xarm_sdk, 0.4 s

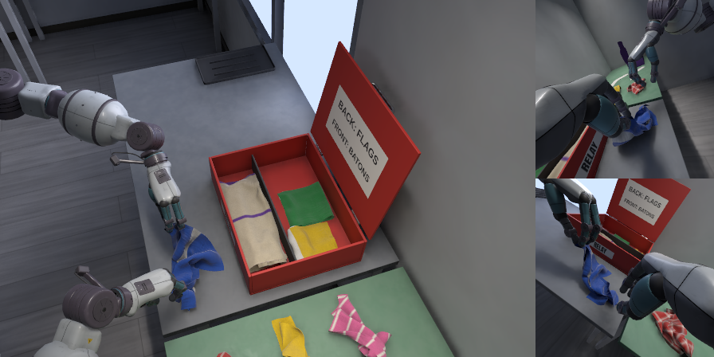R 745 -136 140, 8 16 -98, 98 19 11, 20, tips 22 38 153, 30 78 154, 6 78 154. L 807 60 157, -4 -37 -93, -29 89 -35, 0, tips 23 -50 151, 30 -69 154, 6 -72 153. Base. Camera 838 -705 1254, 20 59 -78, 95 -32 0
right.set_servo_cartesian([744.9, -136.0, 140.2, 173.5, -8.0, 101.8])
right.set_gripper_position(143)
right.move_thumb(21.6, 37.8, 153.5)
right.move_index(29.8, 78.2, 154.5)
right.move_middle(6.0, 78.5, 154.2)
left.set_servo_cartesian([807.2, 60.2, 157.0, -159.5, -8.2, -165.4])
left.set_gripper_position(0)
left.move_thumb(22.5, -50.2, 151.2)
left.move_index(30.1, -68.5, 153.6)
left.move_middle(5.6, -71.9, 152.9)
base.move(0.0, 0.0, 0.0)

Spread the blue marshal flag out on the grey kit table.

right.set_servo_cartesian([744.8, -136.4, 140.5, 173.5, -8.0, 101.8])
right.set_gripper_position(142)
right.move_thumb(21.5, 37.9, 153.5)
right.move_middle(5.9, 78.5, 154.1)
left.set_servo_cartesian([812.3, 59.2, 207.2, -157.5, -13.6, -158.6])
left.move_thumb(23.3, -59.1, 148.1)
left.move_index(29.6, -62.3, 151.2)
left.move_middle(5.7, -70.5, 152.5)
base.move(-0.1, 0.0, 0.0)
